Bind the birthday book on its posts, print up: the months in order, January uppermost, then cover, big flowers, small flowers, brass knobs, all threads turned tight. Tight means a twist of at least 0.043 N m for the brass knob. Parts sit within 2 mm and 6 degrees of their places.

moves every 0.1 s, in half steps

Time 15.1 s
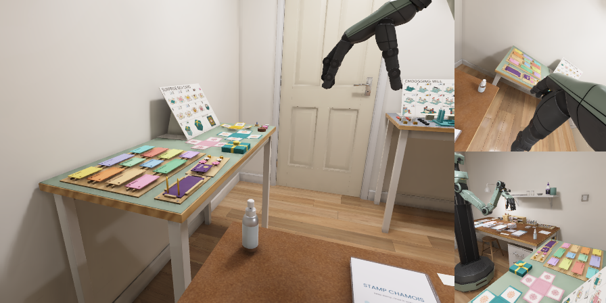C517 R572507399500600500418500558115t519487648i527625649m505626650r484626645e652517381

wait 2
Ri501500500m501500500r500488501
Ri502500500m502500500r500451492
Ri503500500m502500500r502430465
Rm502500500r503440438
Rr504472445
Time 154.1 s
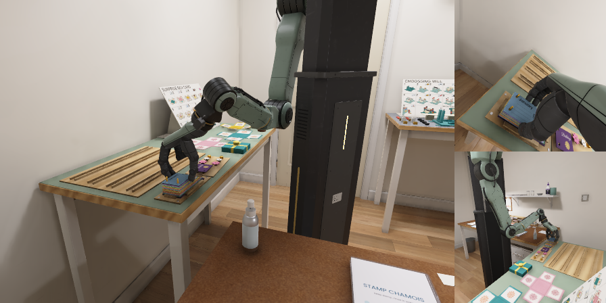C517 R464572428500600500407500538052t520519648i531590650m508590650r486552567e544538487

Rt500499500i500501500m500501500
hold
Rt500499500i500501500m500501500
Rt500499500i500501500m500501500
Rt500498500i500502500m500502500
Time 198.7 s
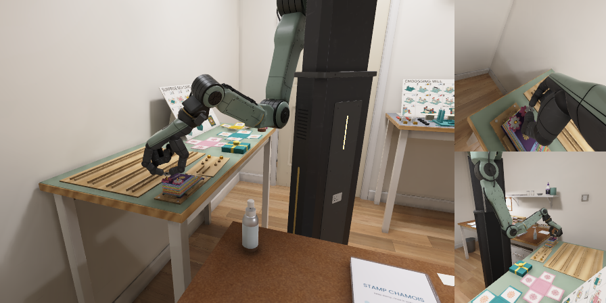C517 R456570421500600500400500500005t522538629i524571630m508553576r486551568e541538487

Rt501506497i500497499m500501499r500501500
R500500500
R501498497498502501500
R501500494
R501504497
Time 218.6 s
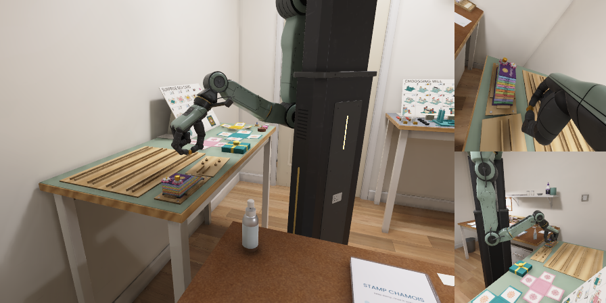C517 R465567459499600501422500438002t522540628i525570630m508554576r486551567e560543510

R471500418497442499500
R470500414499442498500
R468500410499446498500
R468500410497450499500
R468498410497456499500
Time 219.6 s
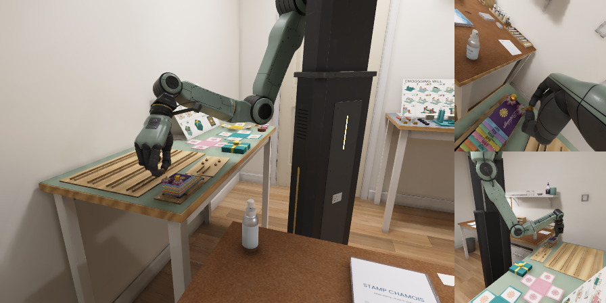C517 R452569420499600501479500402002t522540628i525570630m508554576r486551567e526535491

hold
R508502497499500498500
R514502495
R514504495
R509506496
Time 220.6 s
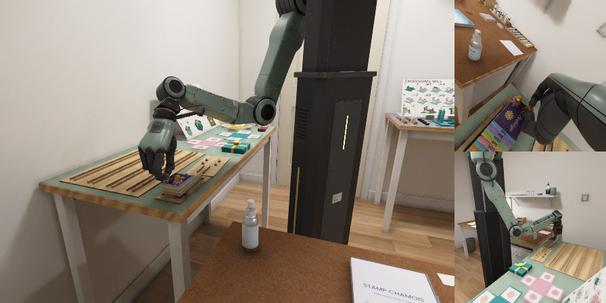C517 R455572419500600500479500402002t522540628i525570630m508554576r486551567e529536491

hold
hold
R500500500500512500500
R500500500500526500500
R501500502500542500500
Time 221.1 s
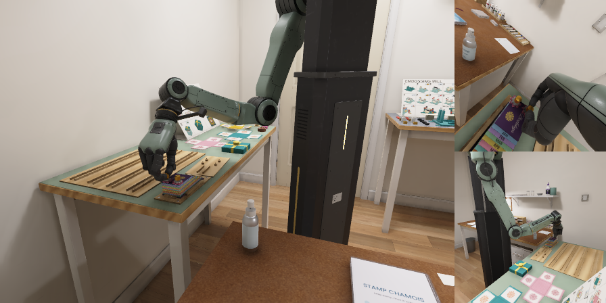C517 R455572419500600500469500405002t522540628i525569629m508554576r486551567e531536492

R501500502500554500500
R501500502500560500500
R501502502500562500500
R500500500499560503500
R501500502501560502500
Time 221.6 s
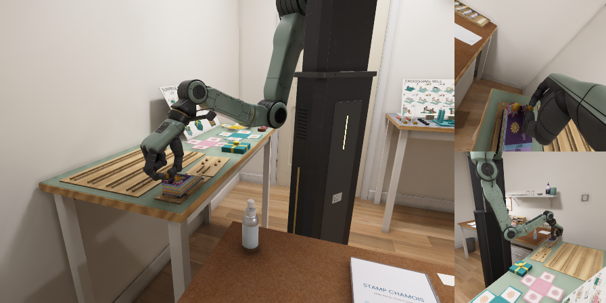C517 R455572420500600499424499436002t522540628i525569629m508554576r486551567e540539494

R501500502500562500500
R500500500501558502500
R500500500501534502500
hold
R499500498502502499500
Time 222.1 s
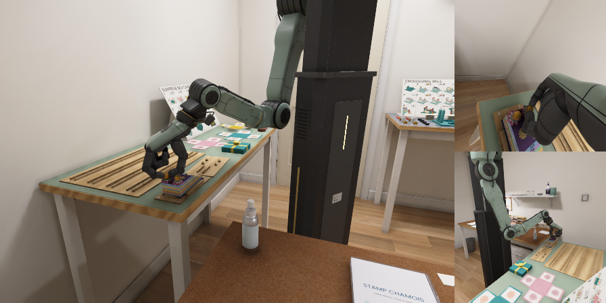C517 R455572420499600499405499469002t522540628i525569629m508554576r486551567e542539492

hold
hold
Rt501503499i500498499m500500499
Rt500501500i500499500m500500499
Rt500499500i500501500m500500501
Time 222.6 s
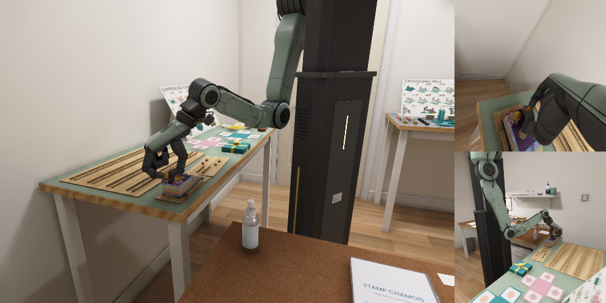C517 R455572420500600499405499470003t522539628i525569630m508554576r486551567e542539491

Rm500500501
R500502500t500499500i500501500
Ri500501500
Rt501497500i500503500
Rt501493501i499507500m500499504r500499503
Rt501494500i499507500m500500507r500498507
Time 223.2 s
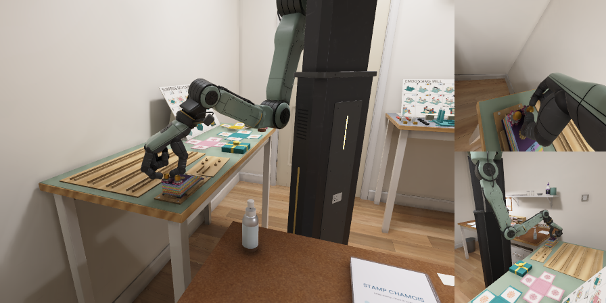C517 R455572420500600499405500470009t522535629i524573630m508553578r486551568e542539491

Rt500498500i499505501m500500507r501497508
Rt500502500m500500507r500498508
Rm500499506
Rr500500503
hold
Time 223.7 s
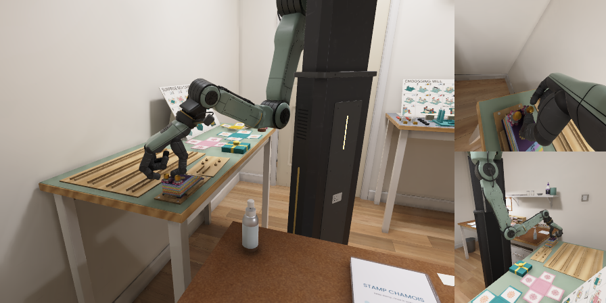C517 R455572420500600499405500470012t522534629i523578631m508552589r487548579e542539491

Rm500500501r500500501
R500498500
R500490500e501490502
R500474500e501474502
R500458500e500462500
R500450500e499458498
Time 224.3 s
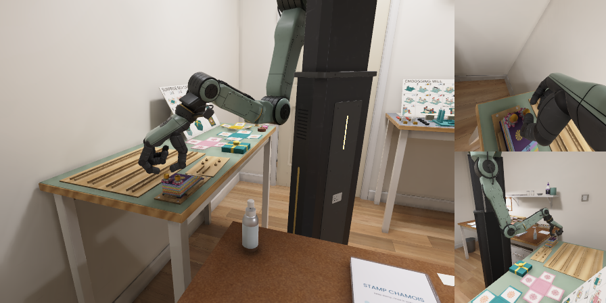C517 R455567420500600499405499470012t522534629i523578631m508552589r486548579e542534491

R500452500e500458500
R500456500e500458500
R500460500e501460502
R500470500e502462503
R500486500e505474504
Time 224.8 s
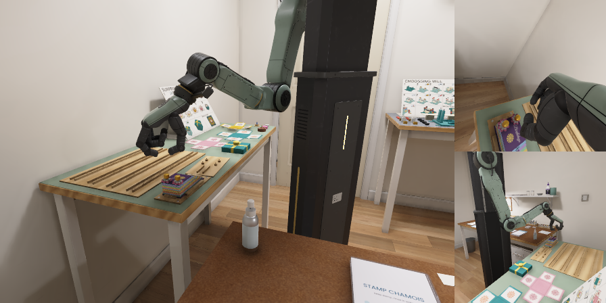C517 R455555420500600499405500470012t522534629i523578631m508552589r486548579e542523491

hold
hold
hold
hold
hold
Rt500497504i500502503m500500504
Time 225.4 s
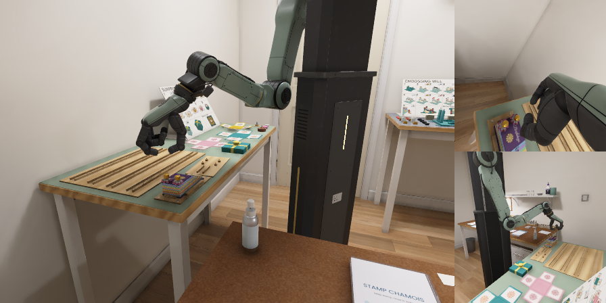C517 R455555420500600499405499470012t522534629i523578631m508552589r486548579e542521491

Rt500486514i498518516m499505524
Rt501472520i501535520m498530550
Rt500462514i504537513m500558552
Rt499470505i506524503m501566534
Rt497481499i507509500m502540511
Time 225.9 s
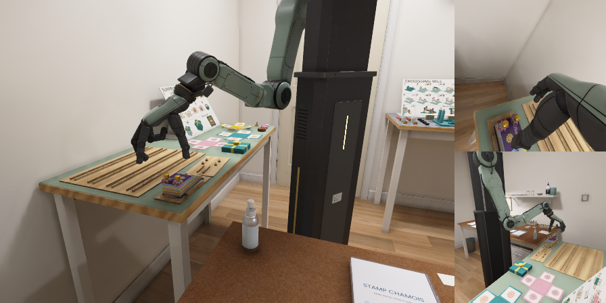C517 R455555420500600499405499470105t522493649i527621650m507613650r486548579e542521491

Rt497491498i505506499m501521501
hold
Rt499500500i501501500m501500500
R500502500500488500500t500504501i500495500m500493500
R500502500500468500500t500508501i500492500m500490500
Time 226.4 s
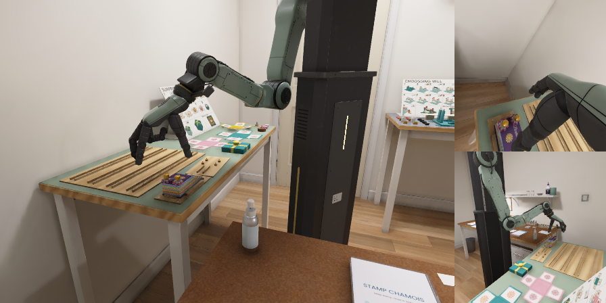C517 R455555420500600500407500463110t519490648i531620650m508619650r486548579e542521492

R501504502500458500500t500510501i500491500m500489500
R501504502500454500500t500511500i500491500m500489500
R501504502500454500500t500511500i500490500m500489500
R500504500500454500500t500511500i500489500m500489500
R500504500500454500500t500510500i500489500m500489500
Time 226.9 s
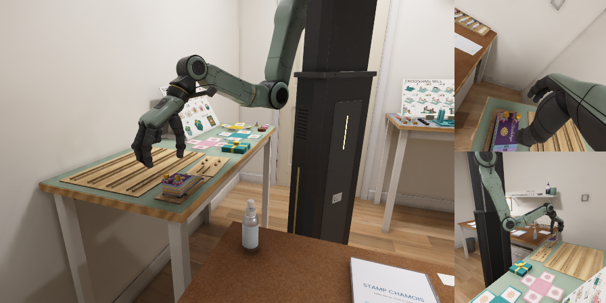C517 R455556420500600500432500427077t519507649i531604650m508602650r486548579e540521494

R500504500500454500500t500511500i500489500m500489500
R500504500500454500500t500510500i500489500m500489500
R500502500500454500500t500510500i500489500m500489500
R499504503500454500500t500510500i500489500m500489500
R498504501500456500500t500510500i500489500m500489500
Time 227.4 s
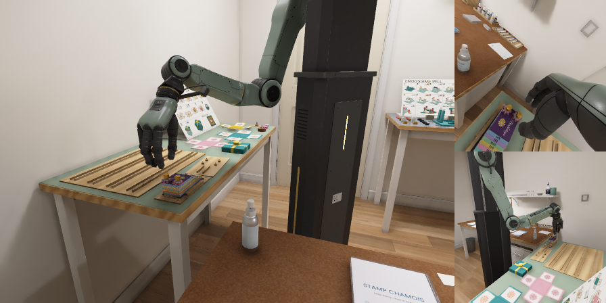C517 R455557420499600500471500404044t519522649i531586650m508584650r486548579e533520493

R500504500500456500500t500510500i500489500m500489500
R500502500500454500500t500510500i500489500m500494500
R500504500501454497500t500511500i500494500m500495500
R500504500501454497500t500500499i500498500m500498500
R500504500500454500500t500503499i499497499m500495499r500501499
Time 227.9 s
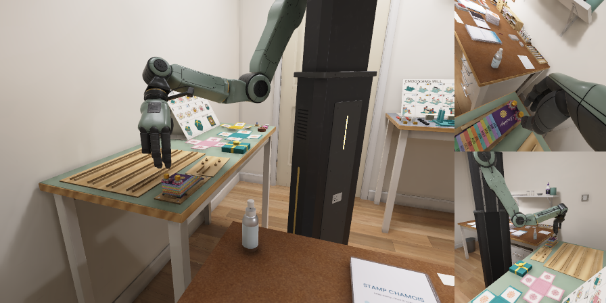C517 R455558420500600500515500401022t519533648i531575650m508574650r486548579e522515489

R500504500500454500500t500501500i500498500m500499500r500500501
R500502500500454500500t500504501r500500501
R499502498500456500500t500504500m500501500
R501504497502456499500t500502499i500499499m500499499
R502504499502454499500t500502500i500500499m500500499
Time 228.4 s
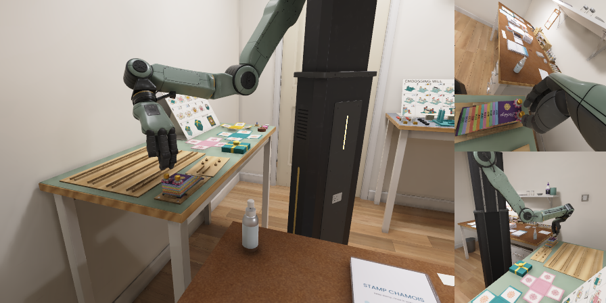C517 R455560420500600500556500417016t520538648i531573650m508573649r486548580e511508483

R500502500500454500500m500501500
R500502500500454500500i500501501m500501501
R502504499500454500500
R502506499501456502500
R501510497501460502500
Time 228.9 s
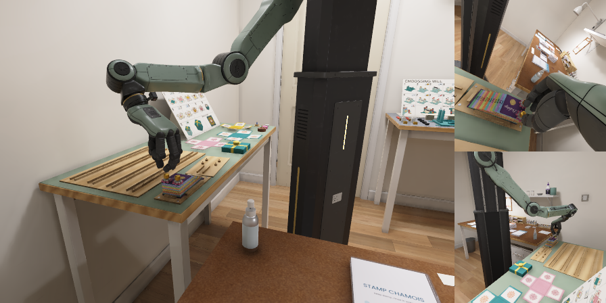C517 R456561419499600499586500449016t520538649i531574650m508574650r486548580e501498475

R500512500502466499500
R500514500502480499500
R500516500500492500500
R500516500
R501516502
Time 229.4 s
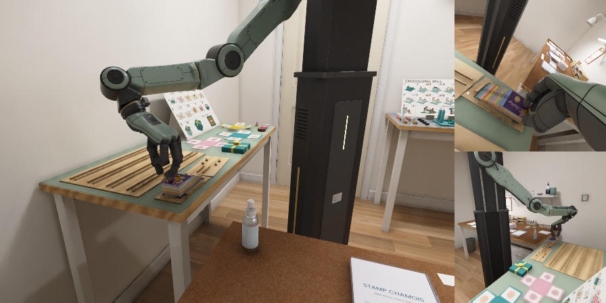C517 R456565419500600500592500461016t520539649i531574650m508574650r486548580e497492471

R501512502
R500506500
hold
hold
Rt500501500i500498500m500499500
R500500500500504500500t500505500i500495500m500496500
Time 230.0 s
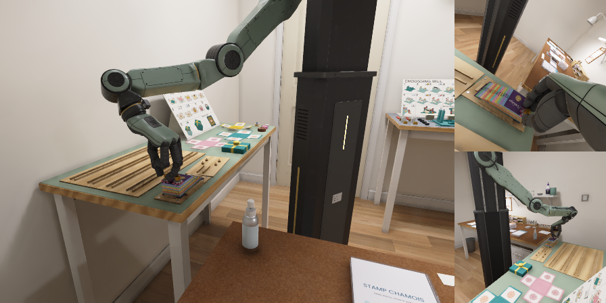C517 R456567419500600500592500460015t520539649i531573650m508573650r486548580e497492471

R499500498500506500500t500506500i500494500m500494500
R499500498500510500500t500506500i500493500m500494500
R500500500500516500500t500503500i500498500m500494500
R501500502500536500500t500500499i499499499m500494500
R501500502500556500500t500505498i499495498m500498498r500500499
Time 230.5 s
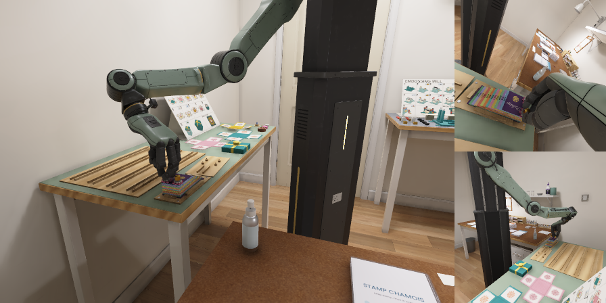C517 R456567419500600500581500441006t520542649i531569651m508566651r486548580e500497475

R501500502500564500500t501510497i499493498m500498498r500500497
R501500502498566501500t501514496i499492498m500498497r500500496
R501500502498568501500m500496498
R501500502500566500500t502512497r500500496
R502500499500566500500t503511497
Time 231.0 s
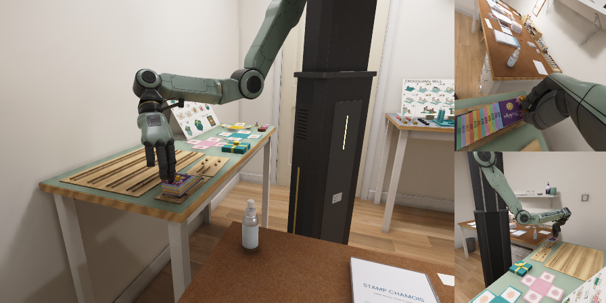C517 R456567420500600501529501404004t518544649i532568651m508567650r486548575e516511486

R502500499498566501500m499495498r500500497
R503500501498566501500r500501497
R503500501498566501500
R502500499500566500500m500496498r500501497
R502500499501564502500
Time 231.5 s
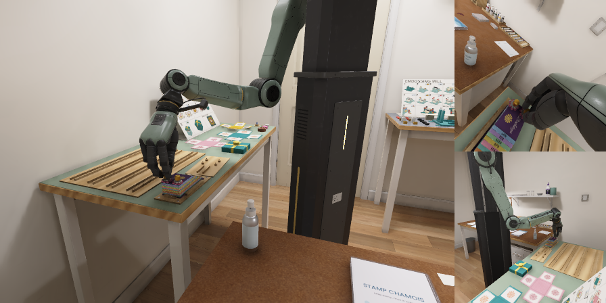C517 R456567420501600500466500406003t519544649i532567651m508566650r486549570e533520493

R502500499501562502500r500501497
R502500499498560501500
R501500497499560503500
R501500497501558502500t504511496r500502499
R501500497500558500500
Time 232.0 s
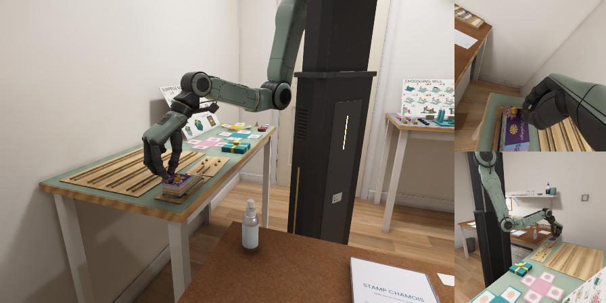C517 R456567420500600499420500440003t519544649i532567651m508566649r486551567e543522496

R501500497500558500500
R501500497503558501500
R501500497503560501500
R501500497501562502500
R499500496503564501500
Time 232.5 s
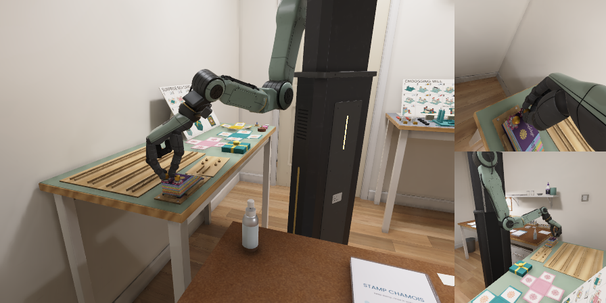C517 R457567419499600499400499493003t519544648i532567651m508566649r486552567e544522491

R499500496502566499500
R499500496502566499500
R501500497502566499500
R501500497502566499500
R498500497502566499500t504511497i498492497m500497499
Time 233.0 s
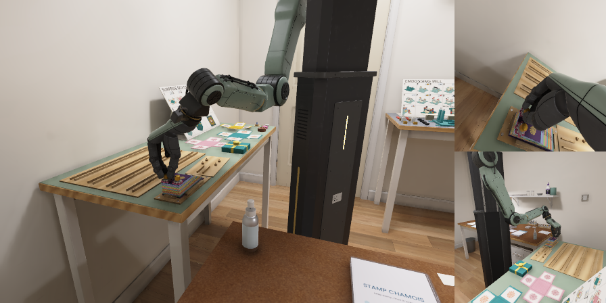C517 R457567419499600498416500554003t519544648i532567651m508566649r486552567e537517478

R498500497503566498500
R498498497503566498500
R499500498502566499500
R499498498502560499500
R499498498502536496500
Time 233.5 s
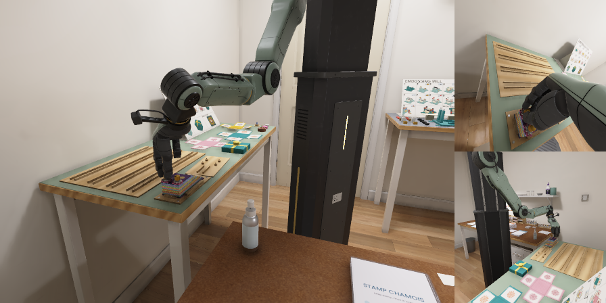C517 R456567419499600499460500592003t519544648i532567650m508566650r486552567e526506462

hold
hold
R500500500500498500500t503508498i498495498m500498499
R500500500500496500500t501502500i499498500m500499500
R499500498500488500500t500499500i500501500m500501500
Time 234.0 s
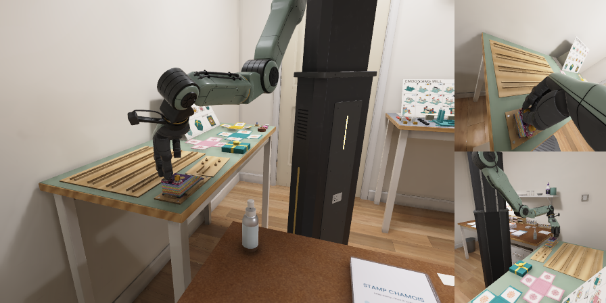C517 R456567419499600500459500591005t519543649i531568651m508566650r486552567e524505461

R499500498500480500500
R500496500500462500500t500499500m500501500
R501492502500444500500i500501500m500502500
R501488502500436500500t500497500i500503500m500504500
R501490502501434502500t500496500i500506500m500506500r500498504
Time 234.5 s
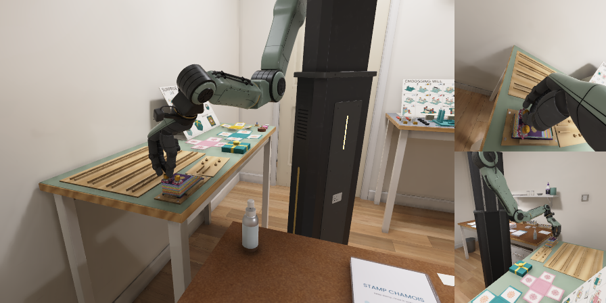C517 R456564419500600500423500563010t519541649i532571651m508570650r486552567e532513471

R501494502501434502500t500497500i499504499r500499506
R501500502500434500500r500499506
R501502502500434500500r500499507
R501502502500434500500
R501500502498434501500r500498505
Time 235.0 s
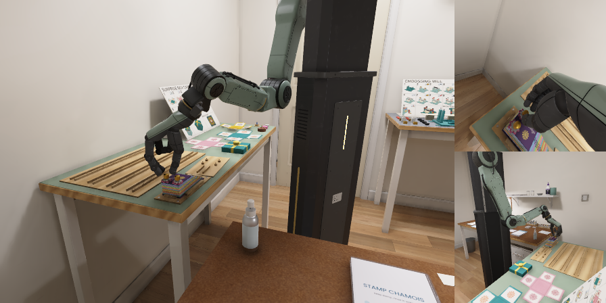C517 R456564419500600501401500511016t519539649i531574650m508574650r486550577e541520485

R501500502498436501500
R499500503500438500500
R499502503499440498500
R499502503499440498500
R498502501500440500500
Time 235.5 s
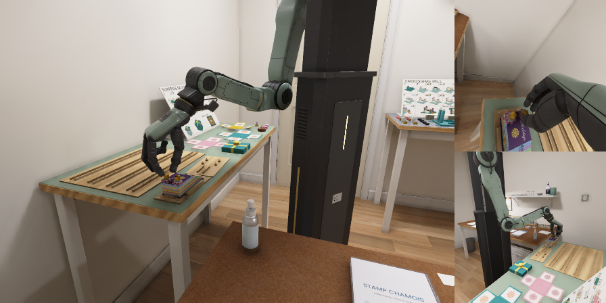C517 R456564419500600501415500447016t519539649i531574650m508574650r486548579e544522494

R498500501500440500500
R498500501499440498500
R498500501499440498500
R498502501499438498500
R501502502500438500500
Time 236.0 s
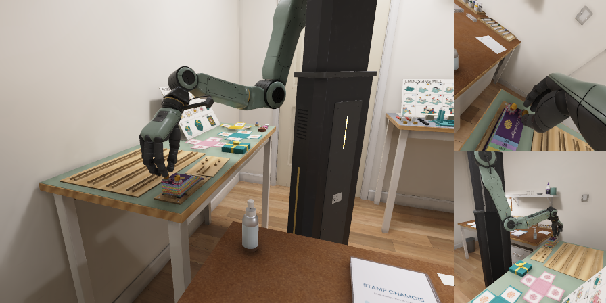C517 R456564419499600500459500409016t519539649i531574650m508574650r486548579e537521495

R498500501500436500500
R498500501502434499500
R498500501501434497500
R498500501501434497500
R499500498500434500500
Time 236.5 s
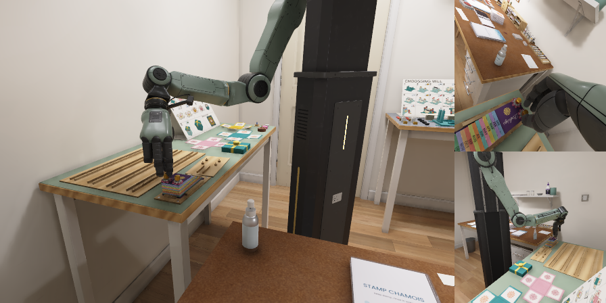C517 R456564419499600500521500402016t519539649i531574650m508574650r486548579e522515489

R499500498500434500500
R500498500502434499500
R498500501502434499500
R499506498502434499500
R499510498502436499500
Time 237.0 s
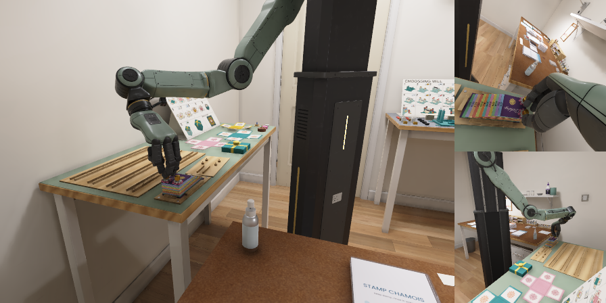C517 R456565419500600499571500429016t519539649i531574650m508574650r486548579e505503479

R500510500500436500500
R500506500500444500500
R500502500501470502500
R502500499
hold
